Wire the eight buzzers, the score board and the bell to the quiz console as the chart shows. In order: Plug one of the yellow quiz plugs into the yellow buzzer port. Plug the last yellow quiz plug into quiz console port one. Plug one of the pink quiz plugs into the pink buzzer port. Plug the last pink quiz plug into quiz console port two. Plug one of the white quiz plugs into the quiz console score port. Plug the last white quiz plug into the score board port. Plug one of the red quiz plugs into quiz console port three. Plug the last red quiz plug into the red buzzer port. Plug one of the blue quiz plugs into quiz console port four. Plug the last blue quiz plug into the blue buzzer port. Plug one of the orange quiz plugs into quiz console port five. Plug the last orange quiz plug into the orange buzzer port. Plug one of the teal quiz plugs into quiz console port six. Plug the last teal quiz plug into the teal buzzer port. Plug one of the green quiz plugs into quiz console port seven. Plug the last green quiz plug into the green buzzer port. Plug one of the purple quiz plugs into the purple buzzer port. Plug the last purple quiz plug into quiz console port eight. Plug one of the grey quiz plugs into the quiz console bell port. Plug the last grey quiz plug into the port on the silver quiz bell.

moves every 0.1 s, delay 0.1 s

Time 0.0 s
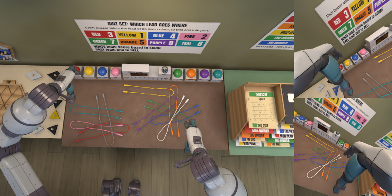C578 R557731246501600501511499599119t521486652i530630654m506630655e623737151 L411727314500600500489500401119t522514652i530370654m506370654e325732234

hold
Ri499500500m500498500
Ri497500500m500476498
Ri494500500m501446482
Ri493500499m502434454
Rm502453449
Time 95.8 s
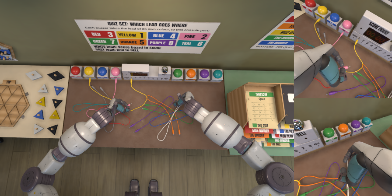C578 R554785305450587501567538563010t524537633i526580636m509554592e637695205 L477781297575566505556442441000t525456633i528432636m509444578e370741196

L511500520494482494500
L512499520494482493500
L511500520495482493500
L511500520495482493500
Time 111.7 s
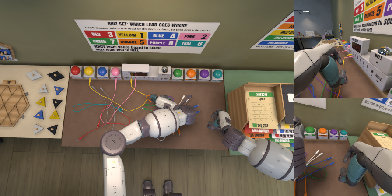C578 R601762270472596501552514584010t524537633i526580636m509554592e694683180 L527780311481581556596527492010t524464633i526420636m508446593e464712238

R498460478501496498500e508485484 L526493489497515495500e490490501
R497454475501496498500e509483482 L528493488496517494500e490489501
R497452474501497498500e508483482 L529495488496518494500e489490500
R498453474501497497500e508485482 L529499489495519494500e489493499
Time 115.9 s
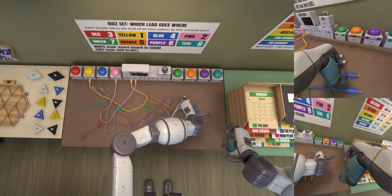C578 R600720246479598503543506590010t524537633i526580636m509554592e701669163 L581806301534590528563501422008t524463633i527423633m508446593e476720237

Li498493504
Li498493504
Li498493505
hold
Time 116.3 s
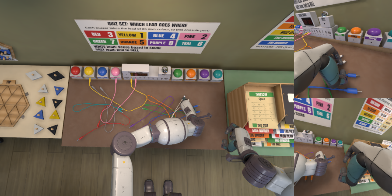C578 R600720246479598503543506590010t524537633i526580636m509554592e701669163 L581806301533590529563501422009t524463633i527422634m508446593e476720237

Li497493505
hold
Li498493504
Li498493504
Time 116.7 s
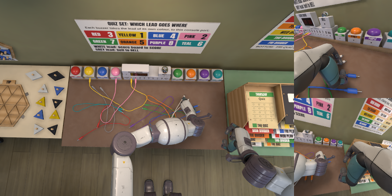C578 R600720246479598503543506590010t524537633i526580636m509554592e701669163 L581806301533590529563501422010t524464633i526421635m508446593e476720237

L498505501
L497496501
L492485498e488490502
L482474491e474483502
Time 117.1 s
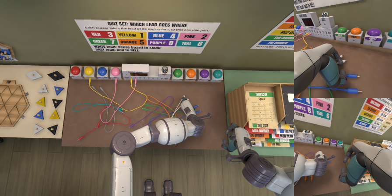C578 R600721247479598503543506590010t524537633i526580636m509554592e701669164 L579802301534590528563500422013t524464633i525414639m508446593e474718237

L474469485i501503498e466481501
L474477483i501505496e469486499
L482485488i501505497e478491499
L492493494e489495500
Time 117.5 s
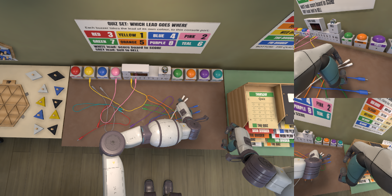C578 R600720246479598504543506590010t524537633i526580636m509554592e701669163 L571793295534590528563500422011t524464633i526418636m508446593e462712237

Le497499500
hold
L500500501
hold
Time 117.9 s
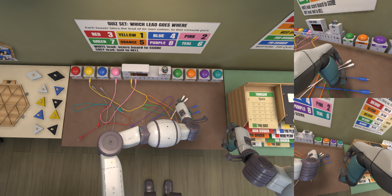C578 R600720247479598503543506590010t524537633i526580636m509554592e701669163 L570793295534590527563500423011t524464633i526419636m508446593e461712237

hold
L499506505497498497500
L498512510495497495500
L497518515493496493500
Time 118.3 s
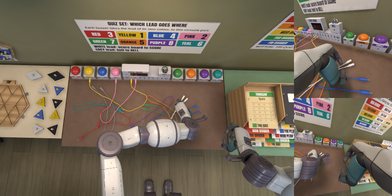C578 R600720246479598503543506590010t524537633i526580636m509554592e701669163 L570796297537590524565493424011t524464633i526419636m508446593e461714236

L496518516492496493500e498510497
L496521513493497494500e499509497
L497520508496498496500
L497519502
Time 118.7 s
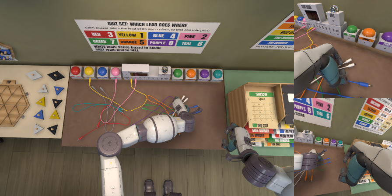C578 R600720246479598503543506590010t524537633i526580636m509554592e701669163 L569804302543588518567482428011t524464633i526419636m508446593e460718235

L496515496
L491509489
L486504483e483501496
L482504480e480499496
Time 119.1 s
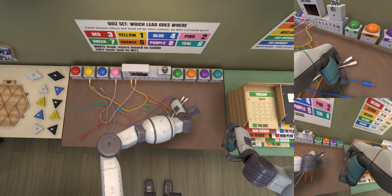C578 R600721246479598503543506590010t524537633i526580636m509554592e701669163 L565806297543588519567483428010t524464633i526421634m508446593e457720234

L482503480e479499495
L482503480e479501494
L483502479e480501494
L484499481e482499495
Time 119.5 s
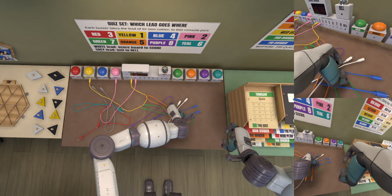C578 R600721246479598503543506590010t524537633i526580636m509554592e701669163 L559806290543588519567483428009t524464633i527422634m508446593e449720231

L488493486i499497502e486496497
L499484496501500501500e498491502
L512476506503500503500e514488508
L525475514506500506500i500500499e531487513
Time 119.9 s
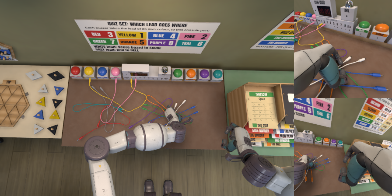C578 R600720246479598503543506590010t524537633i526580636m509554592e701669163 L558801288542588521568486428011t524463633i526419636m508446593e447717232

L532479517507500508500i500501499e541490514
L530484517507500507500e540492512
L523488513506499505500
L511494507
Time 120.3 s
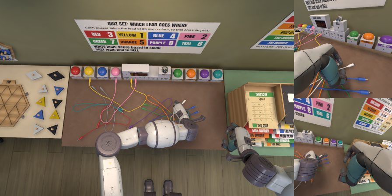C578 R600721246479598503543506590010t524537633i526580636m509554592e701669164 L570794295533590530569499427011t524464633i526419635m508446593e462713237

L504497502501500501500
hold
hold
hold
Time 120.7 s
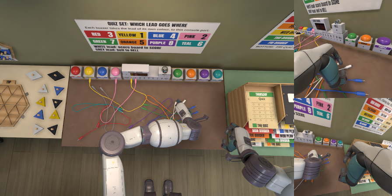C578 R600720246479598503543506590010t524537633i526580636m509554592e701669163 L570793295532590530568499427011t524464633i526420635m508446593e463713237

L501508509501498500500
L502515518501497500500
L503522523500496500500e518511500
L504522523500496500500e520510500
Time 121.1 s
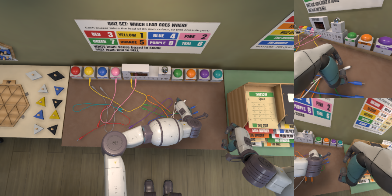C578 R600720246479598503543506590010t524537633i526580636m509554592e701669163 L571799303531590531572500430010t524464633i526420635m508446593e467716237

L503522516500497500500e516511499
L502519509501498500500e511511497
L500516503501499500500e507509497
L499514501e504508498
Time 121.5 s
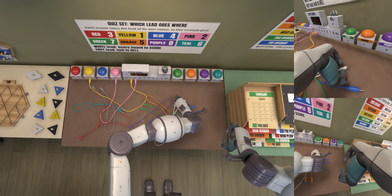C578 R600720246479598503543506590010t524537633i526580636m509554592e701669163 L571806306530590532573500432010t524464633i526420635m508446593e473720236

L500510499
hold
L500504500t499501501
Lt499499500i500503499m501500499
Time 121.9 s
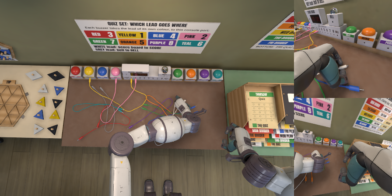C578 R600720246479598503543506590010t524537633i526580636m509554592e701669163 L571808306530590533573500432010t525463632i526420635m508446593e473721236

Lt500496499i501505498m501501496
Lt500495499i501506498
Lt499501502i500498501m500500502
Lt498504503i499496502
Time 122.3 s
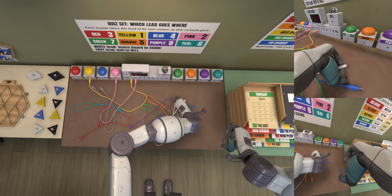C578 R600720246479598503543506590010t524537633i526580636m509554592e701669163 L571808306530590532573500432005t526460632i527423634m509446591e473721236

hold
Lt497505503
Li499498501
Li500498501
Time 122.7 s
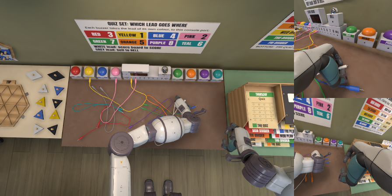C578 R600720246479598503543506590010t524537633i526580636m509554592e701669164 L571808306530590533573500432008t525462633i526421635m509446593e473721236

Lt497505502
hold
Lt497506502
hold
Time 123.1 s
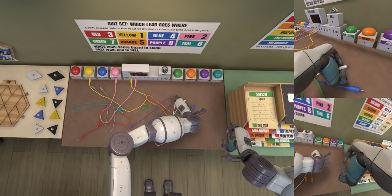C578 R600720246479598503543506590010t524537633i526580636m509554592e701669164 L571808306530590533573500432009t525463633i526420635m509446593e473721236

Lt497505503
hold
Li499499500
L501504499
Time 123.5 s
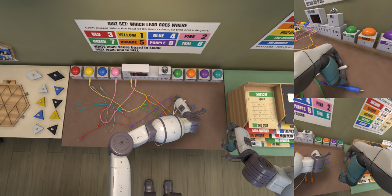C578 R600720246479598503543506590010t524537633i526580636m509554592e701669164 L571807306530590532573500432010t524463633i526420636m509446593e472721236

hold
hold
Lt497505503i500501500
hold
hold
L501504499
Lt497505502
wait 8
Lt497505502
Lt497504501
hold
Lt498504501
Lt498504501
Lt498503500
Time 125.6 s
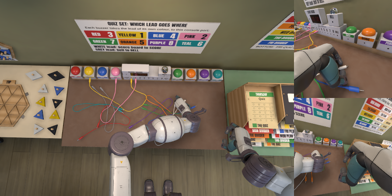C578 R600720246479598503543506590010t524537633i526580636m509554592e701669163 L571808306530590532573500432010t524464632i526420635m509446593e473721236

hold
hold
hold
hold
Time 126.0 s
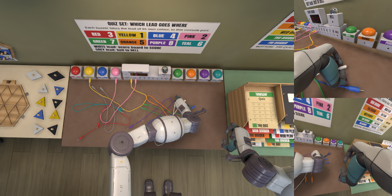C578 R600720246479598503543506590010t524537633i526580636m509554592e701669163 L571808306530590533573500432011t523465632i526420635m509446593e473721236

Lt499502500
hold
hold
hold
hold
hold
Lt500502501
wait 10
Li500499501
hold
hold
hold
hold
Lt500502501
Li499499501
hold
hold
hold
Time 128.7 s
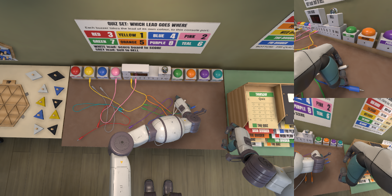C578 R600720246479598503543506590010t524537633i526580636m509554592e701669163 L571808306530590533573500432013t524466632i526420635m509446593e473721236

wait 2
L500501499
L500498499
L500495500
L500491500t500498501
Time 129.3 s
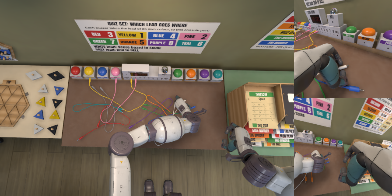C578 R600721246479598503543506590010t524537633i526580636m509554592e701669163 L571807306530590533573500432014t524467632i526419636m509446593e472721236

L500486499t500496501i500501500
L499481498i500501499e495488503
L496476495e491484503
L491471492e485483503
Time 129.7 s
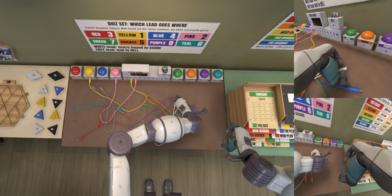C578 R600720246479598503543506590010t524537633i526580636m509554592e701669163 L571801306530590533573500432010t524464633i526420636m509446593e470717237

L490473490e483486502
L491480490e486489502
L494487494
hold
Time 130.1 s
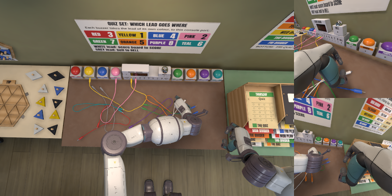C578 R600720246479598503543506590010t524537633i526580636m509554592e701669163 L567790302530590533573500432010t524464633i526420635m509446593e464712238

hold
hold
L500500500
hold
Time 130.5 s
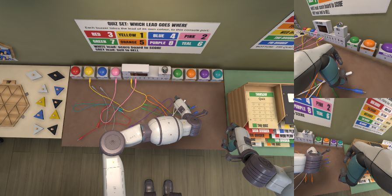C578 R600720246479598503543506590010t524537633i526580636m509554592e701669163 L567790302530590533573500432010t524464633i526420635m509446593e464712238

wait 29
Lt500501500i500501500m500500499
Li500499500
Lt501500500
Lt500499500i500499500
L500501496m500500501
L500504487
L500507480
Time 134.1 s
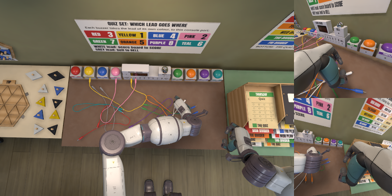C578 R600721246479598503543506590010t524537633i526580636m509554592e701669163 L567790300530590532573500432010t524463633i526420635m509446593e464712238

L500508478e498505498
L500506482
L500503491
L500502497499500500500
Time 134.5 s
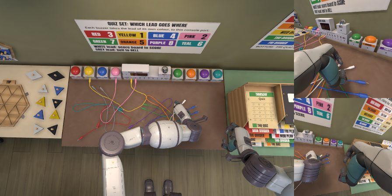C578 R600720246479598503543506590010t524537633i526580636m509554592e701669163 L567793292530590533573500432010t524463633i526420635m509446593e463714237

hold
hold
L502505508
L505510517
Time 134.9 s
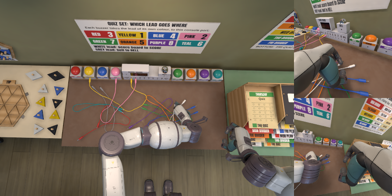C578 R600720246479598503543506590010t524537633i526580636m509554592e701669163 L567794293530590532573500432010t524463633i526420635m509446593e463715237

L507515524e514505501
L507517526e516505501
L506518525e516506500
L505518520500500500500
